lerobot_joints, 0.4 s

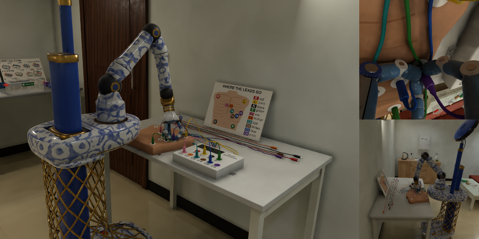R joints 5 38 -4 132 -56 27 159, 342 -149 53, -16 -40 -90, -35 -83 43, 5, tips 0 -6 129, 12 7 134, -12 4 133. Torso joints 591. Base. Camera -760 -1255 614, 69 67 -28, 70 -71 3
{"j1.pos": 5.1, "j2.pos": 38.3, "j3.pos": -3.7, "j4.pos": 132.2, "j5.pos": -56.3, "j6.pos": 27.5, "j7.pos": 159.1, "grip.pos": 4, "thumb_x.pos": 0.0, "thumb_y.pos": -5.7, "thumb_z.pos": 129.0, "index_x.pos": 11.8, "index_y.pos": 6.6, "index_z.pos": 133.9, "middle_x.pos": -12.4, "middle_y.pos": 3.7, "middle_z.pos": 133.2, "t1.pos": 590.6, "forward.pos": 0.0, "left.pos": 0.0, "turn_left.pos": 0.0}

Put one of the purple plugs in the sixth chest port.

{"j1.pos": 4.6, "j2.pos": 39.2, "j3.pos": -4.3, "j4.pos": 132.0, "j5.pos": -57.1, "j6.pos": 26.7, "j7.pos": 160.1, "grip.pos": 5, "thumb_x.pos": 0.0, "thumb_y.pos": 5.6, "thumb_z.pos": 120.3, "index_x.pos": -13.1, "index_y.pos": -7.8, "index_z.pos": 109.8, "middle_x.pos": 12.7, "middle_y.pos": -7.5, "middle_z.pos": 110.3, "t1.pos": 590.3, "forward.pos": 0.0, "left.pos": 0.0, "turn_left.pos": 0.0}
